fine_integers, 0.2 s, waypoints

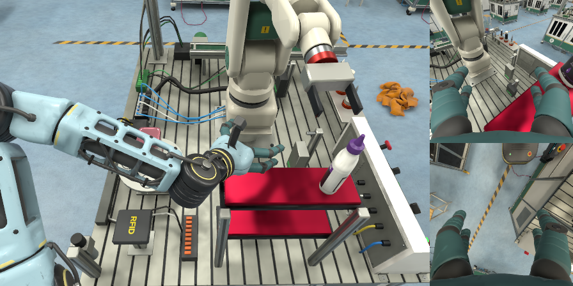R 506 -236 398, 0 0 -100, 0 100 0, 112, tips 19 -66 131, 19 66 131, -19 66 131, -19 -66 131. L 525 357 444, 83 36 -43, 40 -92 1, 108, tips 19 62 131, 19 -62 131, -19 -62 131, -19 62 131. Camera 245 68 922, 34 53 -78, 86 -50 3
50559,-23603,39768,-4,-31391,-23,11170,1857,-6583,13116,1857,6568,13122,-1857,6568,13122,-1857,-6568,13122,52459,35660,44385,-24361,-5099,-15438,10796,1874,6215,13094,1857,-6201,13102,-1857,-6197,13097,-1857,6233,13124

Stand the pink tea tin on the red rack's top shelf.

50517,-23603,39787,-4,-31408,-11,11170,1857,-6583,13116,1857,6567,13123,-1857,6567,13123,-1857,-6567,13123,50215,41927,42495,-23147,-7262,-14386,10850,1868,6216,13075,1857,-6207,13096,-1857,-6228,13088,-1857,6259,13109
